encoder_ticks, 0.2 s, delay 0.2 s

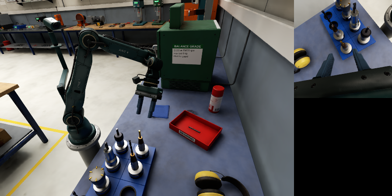R joints 12 22 101 75 65 74, 279 -208 237, -48 -32 -82, -46 88 -7, 50. Camera 76 -667 662, 36 74 -57, 87 -48 -7
2180,2301,3200,2903,2788,2890,50

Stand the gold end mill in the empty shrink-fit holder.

2185,2272,3175,2899,2821,2897,50
